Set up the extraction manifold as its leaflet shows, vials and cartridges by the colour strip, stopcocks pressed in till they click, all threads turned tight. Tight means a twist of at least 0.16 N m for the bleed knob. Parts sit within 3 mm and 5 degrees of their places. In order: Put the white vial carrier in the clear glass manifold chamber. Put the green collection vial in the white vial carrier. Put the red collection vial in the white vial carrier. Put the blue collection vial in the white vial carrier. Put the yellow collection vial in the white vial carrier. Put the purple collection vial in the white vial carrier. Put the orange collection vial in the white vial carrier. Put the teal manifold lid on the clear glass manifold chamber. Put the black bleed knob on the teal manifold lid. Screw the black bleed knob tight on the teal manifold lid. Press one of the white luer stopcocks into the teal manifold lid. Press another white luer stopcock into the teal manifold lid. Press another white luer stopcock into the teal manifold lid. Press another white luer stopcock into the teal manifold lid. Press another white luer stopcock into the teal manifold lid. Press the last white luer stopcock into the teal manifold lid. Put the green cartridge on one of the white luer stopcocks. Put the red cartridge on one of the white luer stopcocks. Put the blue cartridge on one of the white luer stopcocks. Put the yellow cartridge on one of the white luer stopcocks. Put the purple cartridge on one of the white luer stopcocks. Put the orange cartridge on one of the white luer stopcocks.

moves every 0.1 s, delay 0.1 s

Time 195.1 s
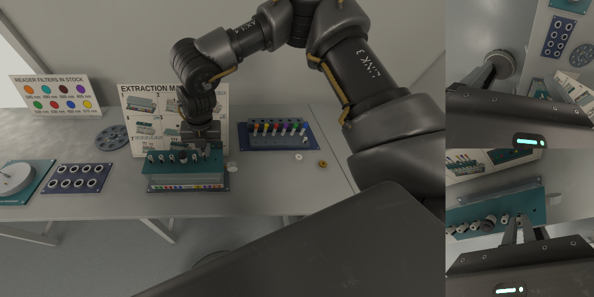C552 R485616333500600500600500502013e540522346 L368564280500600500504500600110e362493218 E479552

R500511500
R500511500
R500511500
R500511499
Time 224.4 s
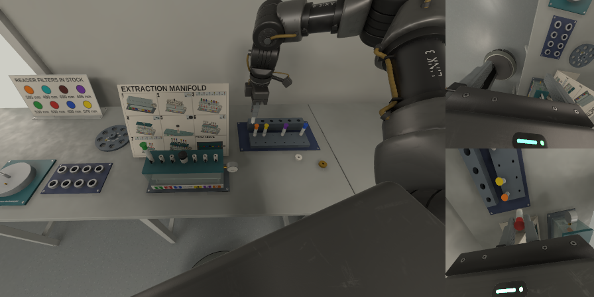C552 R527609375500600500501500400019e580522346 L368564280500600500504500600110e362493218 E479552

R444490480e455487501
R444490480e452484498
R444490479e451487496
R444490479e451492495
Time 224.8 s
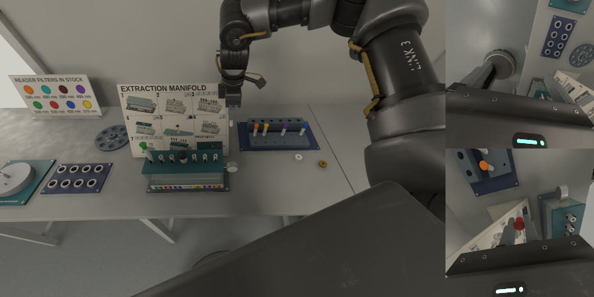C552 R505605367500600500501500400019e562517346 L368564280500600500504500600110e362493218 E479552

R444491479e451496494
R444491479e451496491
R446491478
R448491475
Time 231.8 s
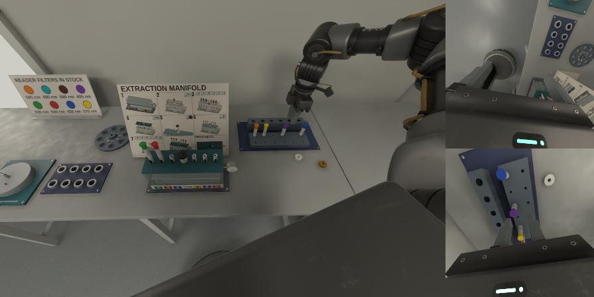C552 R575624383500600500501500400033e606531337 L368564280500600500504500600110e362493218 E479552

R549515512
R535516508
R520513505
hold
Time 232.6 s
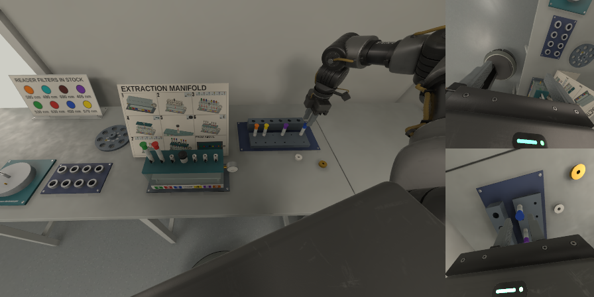C552 R593631387500600500501500400033e614539334 L368564280500600500504500600110e362493218 E479552

R500518500e500514502
R500524500
R500522500
R500514500
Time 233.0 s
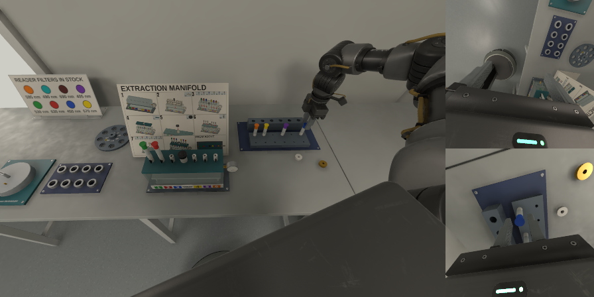C552 R593637387500600500501500400033e613542335 L368564279500600500504500600110e362493218 E479552

hold
hold
R500500500501500500484
R500500500
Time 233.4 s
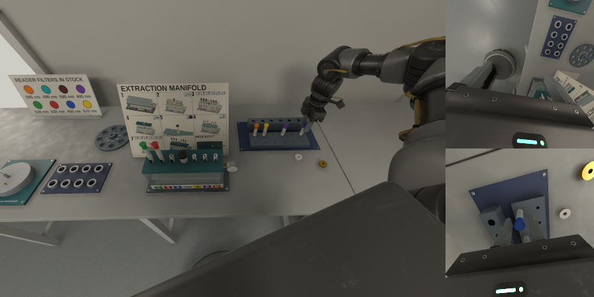C552 R593640387500600500501500400033e613544336 L368564280500600500504500600110e362493218 E479552

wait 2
R500500500500500500496
hold
R500499500
R500492500
R500482500
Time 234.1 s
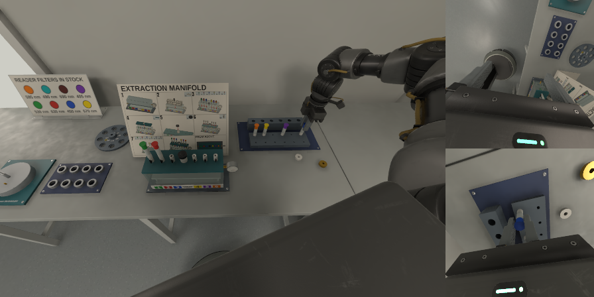C552 R593640387500600501501501400019e613544335 L368564280500600500504500600110e362493218 E479552

R500465499
R499450499
R493442497
R484444495e495468497
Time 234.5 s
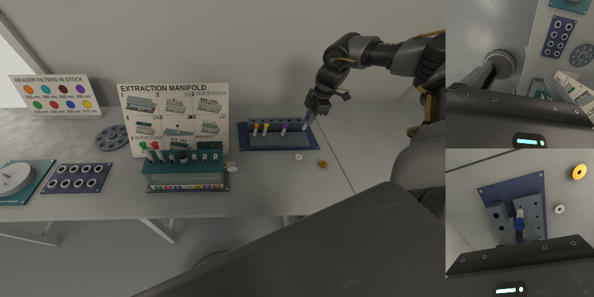C552 R593628387500600501501501400019e615539333 L368564279500600500504500600110e362493218 E479552

R469456490e490469500
R455469487e485474504
R445482483e480478507
R442489482e476480509
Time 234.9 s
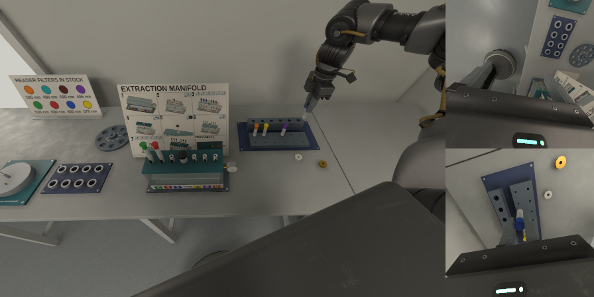C552 R582610384500600501501501400019e612528333 L368564280500600500504500600110e362493218 E479552

R442492482
R441492482
R441492482
R440492482e464485512
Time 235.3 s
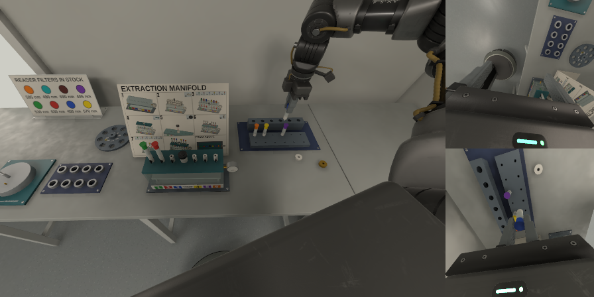C552 R560606377501600501501501400019e603522337 L368564280500600500504500600110e362493218 E479552

R440492481e459480510
R441491482e458483509
R442491482e458488508
R443492482e456491508
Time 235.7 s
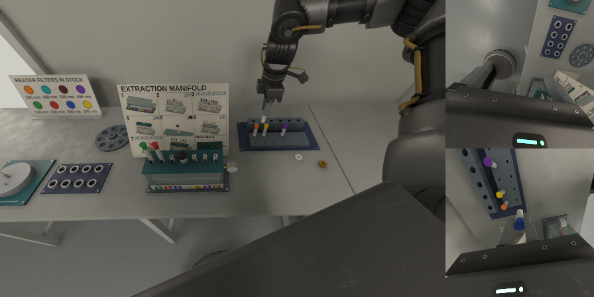C552 R536603370501600501501501400019e587516341 L368564280500600500504500600110e362493218 E479552

R443492482e454492506
R441492482e452494505
R440491482e450494502
R441491481e450494499
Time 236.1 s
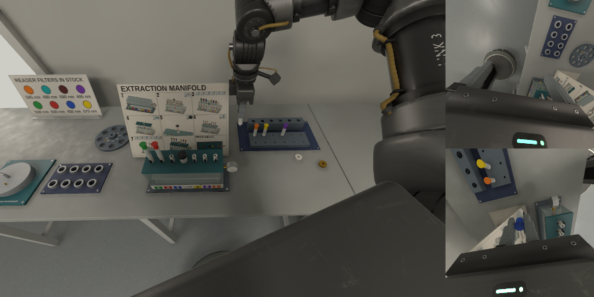C552 R513599363500600501501501400019e568512344 L368564280500600500504500600110e362493218 E479552

R443492479e450494496
R445492477e450493493
R446492473e451487487
R448492469e453487484
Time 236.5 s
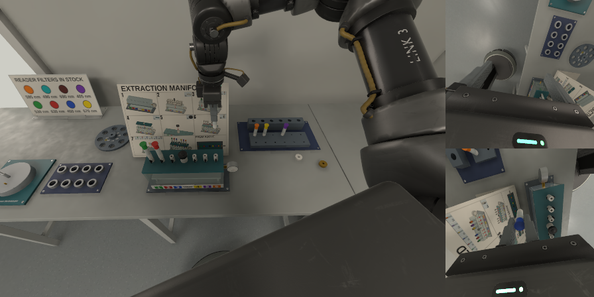C552 R490596355500600501501501400019e548510343 L368564280500600500504500600110e362493218 E479552

R450492465e455491483
R451492463e456496483
R453500464e457502484
R457509467e458507485
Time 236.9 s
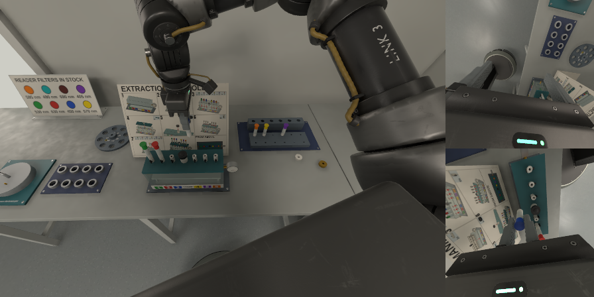C552 R470593343500600501501501400019e530506336 L368564280500600500504500600110e362493218 E479552

R470518477
R484521488
R496516496
hold
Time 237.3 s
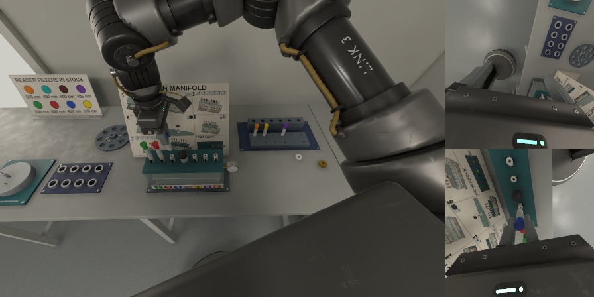C552 R458597333501600501501501400019e517510333 L368564280500600500504500600110e363493218 E479552

hold
hold
R500500500
R499502501
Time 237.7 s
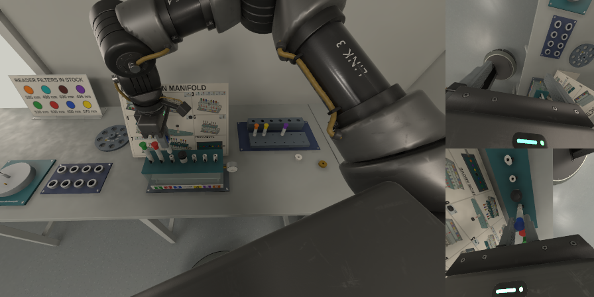C552 R457600333500600501501501400019e516511333 L368564280500600500504500600110e362493218 E479552

R499506501
R499509501
R500511500
R500510500
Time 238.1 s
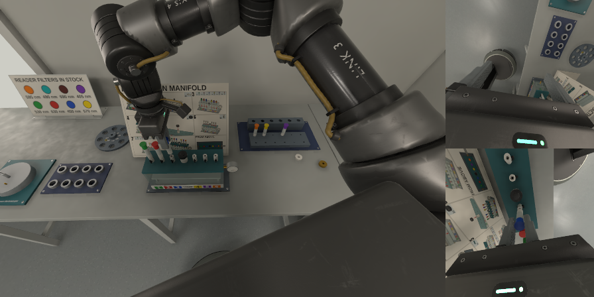C552 R457602333500600501501501400019e516513333 L368564280500600500504500600110e362493218 E479552

R500510500
R499509500
R500508500
R500505500
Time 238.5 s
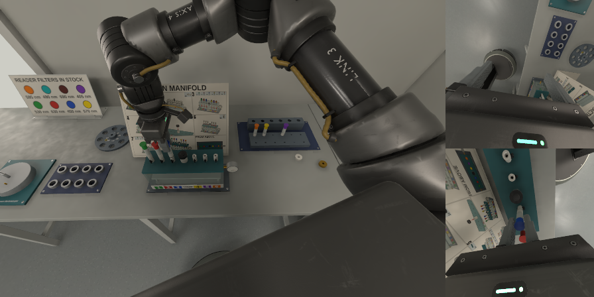C552 R457606333500600501501501400019e515515334 L368564280500600500504500600110e362493218 E479552

hold
hold
hold
R500503500500500499511
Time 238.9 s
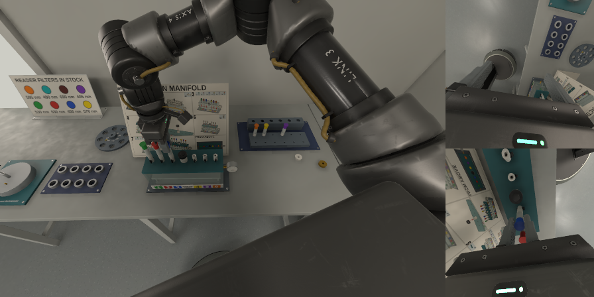C552 R457607333500600501501501400019e515516335 L368564280500600500504500600110e362493219 E479552

hold
hold
hold
hold
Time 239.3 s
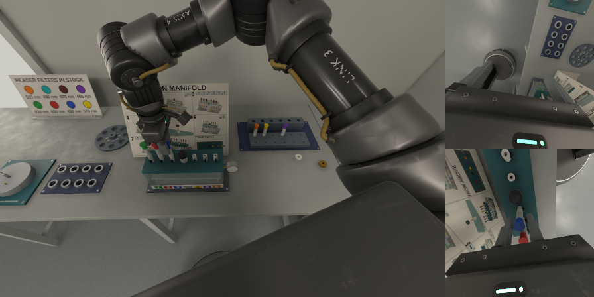C552 R457608333501600501501501400030e514516334 L368564280500600500504500600110e362493218 E479552

R501494500
R501488500
R501477500
R503471501500500500503
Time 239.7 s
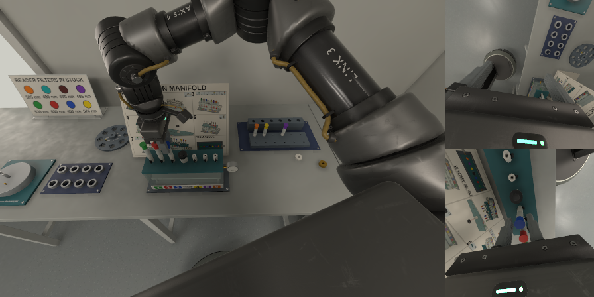C552 R457605333501600501501501400030e515515334 L368564280500600500504500600110e362493218 E479552

R514471508e518478498
R528478517
R541493524
R546507527
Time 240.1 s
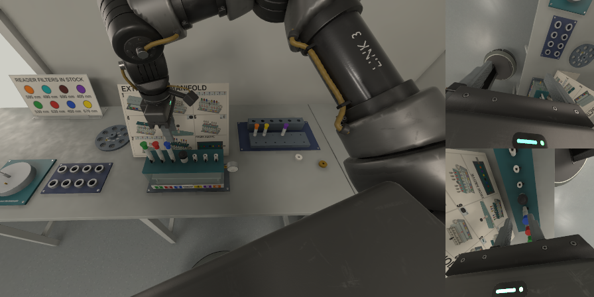C552 R464595337501600501501501400033e522508334 L368564280500600500504500600110e363493219 E479552

R548516529
R548517529e544508517
R548518528e544507514
R548516527e543508512
